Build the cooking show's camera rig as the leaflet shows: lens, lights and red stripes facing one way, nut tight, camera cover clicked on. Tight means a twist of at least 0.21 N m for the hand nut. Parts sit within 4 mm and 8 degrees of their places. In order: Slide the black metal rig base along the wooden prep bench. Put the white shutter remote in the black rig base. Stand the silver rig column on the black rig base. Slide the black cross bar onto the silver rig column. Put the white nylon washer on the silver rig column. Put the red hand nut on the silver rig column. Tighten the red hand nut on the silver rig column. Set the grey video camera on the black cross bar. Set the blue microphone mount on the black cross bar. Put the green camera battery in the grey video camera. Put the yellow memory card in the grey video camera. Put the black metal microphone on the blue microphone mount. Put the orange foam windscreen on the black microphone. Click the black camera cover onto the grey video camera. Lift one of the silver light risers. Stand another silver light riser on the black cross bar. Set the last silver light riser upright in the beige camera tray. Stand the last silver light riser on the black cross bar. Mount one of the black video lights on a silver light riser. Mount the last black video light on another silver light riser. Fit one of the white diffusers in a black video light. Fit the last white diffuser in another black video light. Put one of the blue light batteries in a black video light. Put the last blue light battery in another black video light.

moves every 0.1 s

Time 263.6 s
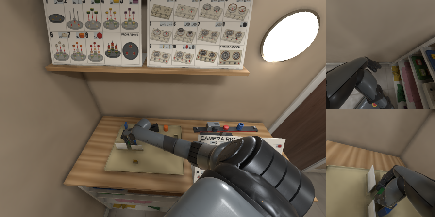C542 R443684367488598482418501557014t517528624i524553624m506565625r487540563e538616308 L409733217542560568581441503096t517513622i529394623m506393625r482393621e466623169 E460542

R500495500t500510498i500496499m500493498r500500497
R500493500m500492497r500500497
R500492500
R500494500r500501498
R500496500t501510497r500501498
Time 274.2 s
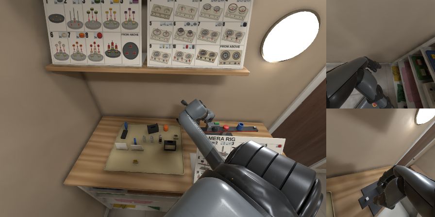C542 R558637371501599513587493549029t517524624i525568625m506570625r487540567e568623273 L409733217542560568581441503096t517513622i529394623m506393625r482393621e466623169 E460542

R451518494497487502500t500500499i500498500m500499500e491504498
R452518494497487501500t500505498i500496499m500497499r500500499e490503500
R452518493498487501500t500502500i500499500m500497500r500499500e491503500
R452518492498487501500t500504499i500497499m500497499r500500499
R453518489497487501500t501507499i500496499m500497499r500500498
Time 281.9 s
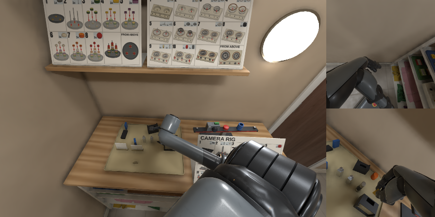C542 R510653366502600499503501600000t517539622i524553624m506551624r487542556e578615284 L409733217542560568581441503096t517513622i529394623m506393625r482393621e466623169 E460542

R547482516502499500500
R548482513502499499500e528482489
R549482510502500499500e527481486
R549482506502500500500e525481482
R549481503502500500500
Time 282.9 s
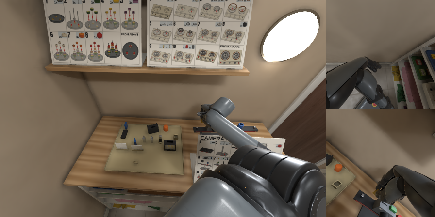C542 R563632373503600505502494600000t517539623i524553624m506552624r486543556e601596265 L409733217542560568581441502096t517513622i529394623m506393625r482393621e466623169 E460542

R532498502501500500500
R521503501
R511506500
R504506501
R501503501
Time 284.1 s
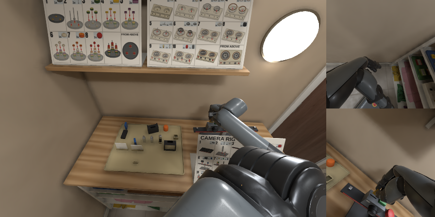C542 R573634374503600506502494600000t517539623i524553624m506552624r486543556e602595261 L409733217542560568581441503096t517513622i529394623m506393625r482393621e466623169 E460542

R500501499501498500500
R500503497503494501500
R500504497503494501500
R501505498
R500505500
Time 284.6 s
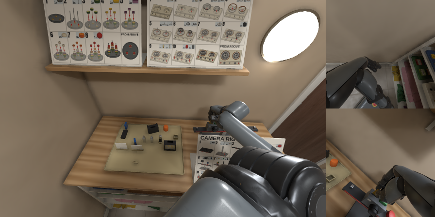C542 R573636373502600510495490599000t517539623i524553624m506552624r486543556e602594258 L409733217542560568581441503096t517513622i529394623m506393625r482393621e466623169 E460542

R500504501
R500504501
R500504500
R500504499e501498500
R500505500
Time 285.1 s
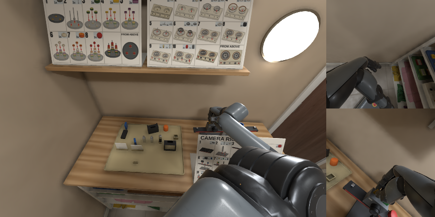C542 R574638373502600510495491599000t517539623i524553624m506552624r486543556e602594258 L409733217542560568581441503096t517513622i529394623m506393625r482393621e466623169 E460542

R500505500
R500505500
R500505500
R500505500
R500504500
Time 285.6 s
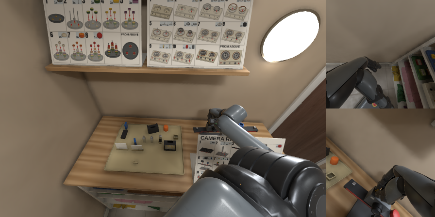C542 R574641373502600510495490599000t517539623i524553624m506552624r486543556e601595258 L409733217542560568581441503096t517513622i529394623m506393625r482393621e466623169 E460542

hold
R501500500
hold
hold
R500500500
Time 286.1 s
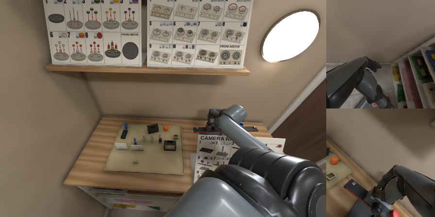C542 R574641373502600510495491599000t517539623i524553624m506552624r486543556e601595258 L409733217542560568581441503096t517513622i529394623m506393625r482393621e466623169 E460542

hold
hold
Rt500507498i500496499m500497499
Rt500499500i500499500m500499500
Ri500501500m500501500
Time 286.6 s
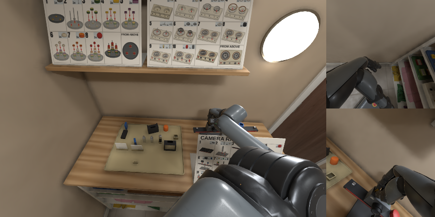C542 R574641373502600510495491599000t517538623i524554625m506552625r486543556e601595258 L409733217542560568581441503096t517513622i529394623m506393625r482393621e466623169 E460542

Rt500498500i500502500m500502500
Rt500498500i500502500
Rt500497500i500503500m500503500
Rt500493500i501507499m500508499r500499504
Rt500491501i501506500m500507500r500497506
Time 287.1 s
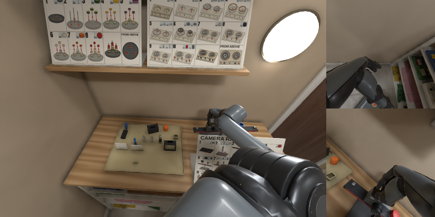C542 R574641373502600510495491599008t517534623i525559624m506558624r487542558e601595258 L409733217542560568581441503096t517513622i529394623m506393625r482393621e466623169 E460542

Rt500491501r500497507
Rt500492501r500499506
R500497499m500501500r500500504
R500489500t500501500r500500503
R496481500t500505500
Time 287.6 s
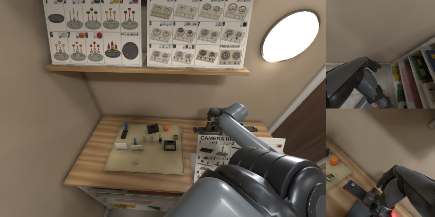C542 R573638373502600510496491599019t517527624i525562625m506562625r487540566e602595258 L409733217542560568581441503096t517513622i529394623m506393625r482393621e466623169 E460542

R489476500r500500501
R476484500499501500500t500497500i501507500m500507500
R462502501t500491500i501511500m500511500
R453516502499501500500
R451522503499502500500
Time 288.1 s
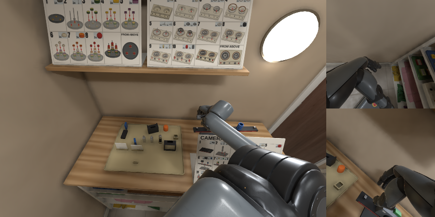C542 R555637374502600508497492600034t517522624i526572625m506572625r487540567e599598265 L409733217542560568581441503096t517513622i529394623m506393625r482393621e466623169 E460542

R451523503499502500500
R451523502498502501500t500499500e480520523
R451522500498502501500e478519522
R451522499499502500500e475520519
R451522498499502500500e472520517
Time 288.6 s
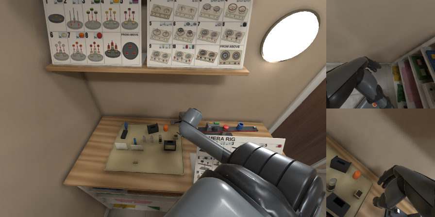C542 R528650374502600505502494600036t517521624i526573625m506573625r487540567e587610277 L409733217542560568581441503096t517513622i529394623m506393625r482393621e466623169 E460542

R452522497e471519515
R452522497499501501500e470517514
R453522497499502501500
R458520498499502501500
R464516499
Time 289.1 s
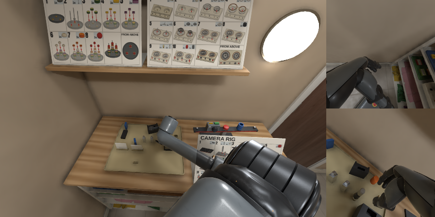C542 R504661373501600503505496600036t517521624i526573625m506573625r487540567e570619285 L409733217542560568581441503096t517513622i529394623m506393625r482393621e466623169 E460542

R473512499499501500500
R483508499
R491505499
R496502500
R499501500
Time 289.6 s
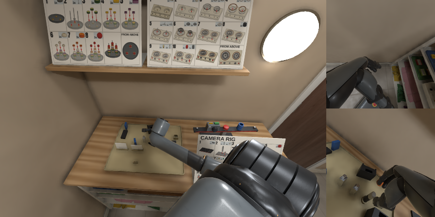C542 R497664373502600503506497600036t517521624i526573625m506573625r487540567e563622287 L409733217542560568581441503096t517513622i529394623m506393625r482393621e466623169 E460542

hold
hold
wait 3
R499506500
R499513500
R499520500
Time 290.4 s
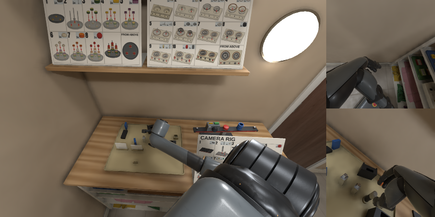C542 R496667373502600503506497600036t517521624i526573625m506573625r487540567e562622287 L409733217542560568581441503096t517513622i529394623m506393625r482393621e466623169 E460542

R499524500
R499521500
R500515500e499500502
R500508500
R500503500500500500500
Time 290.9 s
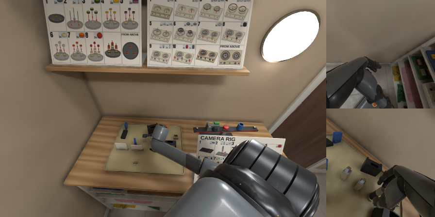C542 R496676373502600503506497600036t517521624i526573625m506573625r487540567e561622286 L409733217542560568581441503096t517513622i529394623m506393625r482393621e466623169 E460542

hold
Rt500503500i500496500m500497500
Rt500506500i499494500m500495500
Rm500495500
Rt500505500i499494500m500495500
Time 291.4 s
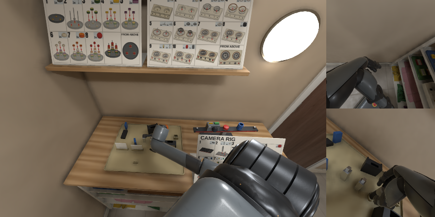C542 R496677373502600503506497600028t517524624i525569625m506569625r487540567e561622287 L409733217542560568581441503096t517513622i529394623m506393625r482393621e466623169 E460542

Rt500504500i499494500m500495500
Rt500504500i499494500m500495500
Rt500504500i499494500m500495500
Rt500505500i499494500m500495500
Rt500505500i499493500m500495500
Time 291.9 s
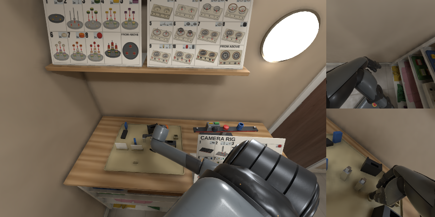C542 R496677373502600503506497600014t517530624i525560625m506562625r487540567e561622287 L409733217542560568581441503096t517513622i529394623m506393625r482393621e466623169 E460542

Rt500502499i500498499m500499499
R500500500t501507498i500497498m500498498r500500499
Rt501511497i500496498m500497498r500500497
Rt501512496i500495498m500496498
Rt501511497i500494498m500495498r500500497
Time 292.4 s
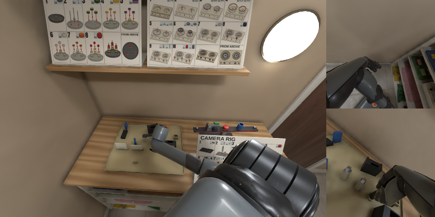C542 R496677373502600503506497600012t517532624i525559625m506562624r487540564e561622286 L409733217542560568581441503096t517513622i529394623m506393625r482393621e466623169 E460542

R500499500m500494498r500500497
R500497500r500500497
R500495500r500500497
R500492500
R500490500r500501497
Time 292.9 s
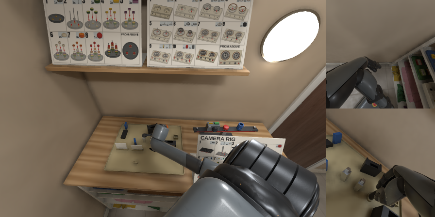C542 R496675373502600503506497600012t517532623i525558625m506561624r487540560e562622287 L409733217542560568581441503096t517513622i529394623m506393625r482393621e466623169 E460542

R500490500
R501491500
R500494500r500501498
hold
hold
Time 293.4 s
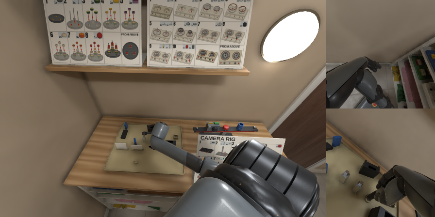C542 R496671373502600503506497600012t517532623i525558625m506561624r487542557e562622287 L409733217542560568581441503096t517513622i529394623m506393625r482393621e466623169 E460542

R500492500
R501483500
R504475500
R509469500500499499500
R522468500500497499500e520492501
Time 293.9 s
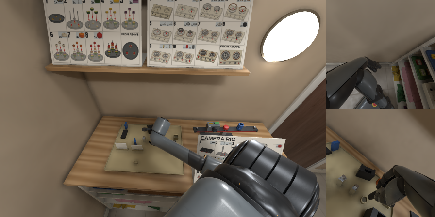C542 R497663373502600503506497600012t517532623i525558625m506561624r487542556e564621287 L409733217542560568581441503096t517513622i529394623m506393625r482393621e466623169 E460542

R535470500499495500500e531488496
R542472500499495500500e534485491
R544473500500494500500
R545474500500494499500
R544474500500494499500
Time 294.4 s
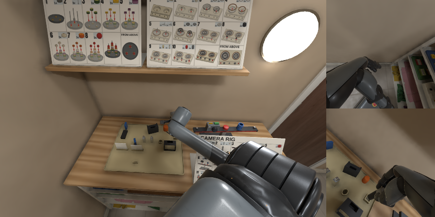C542 R520646373502600503495497600012t517532623i525558625m506561624r487542556e582613282 L409733217542560568581441502096t517513622i529394623m506393625r482393621e465623169 E460542

R544474500500494499500
R544474500500495499500
R544474500500495499500
R545474500500494499500
R545474500500494499500
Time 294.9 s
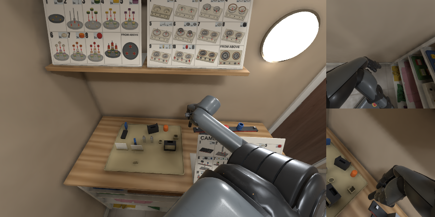C542 R544631373503600503484497599012t517532623i525558625m506561624r487542556e596602273 L409733217542560568581441502096t517513622i529394623m506393625r482393621e465623169 E460542

R545475500500494499500
R545477500500494499500
R547480500499494499500
R549487500499494499500
R551495501500494499500
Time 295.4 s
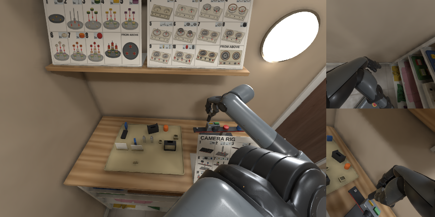C542 R568620372504600503473498596012t517532623i525558625m506561624r487542556e603593265 L409734217542560568581441502096t517513622i529394623m506393625r482393621e466623169 E460542

R552499501500494500500
R552500500500494499500
R551502500500493499500
R551504500500493499500
R549505500500494499500
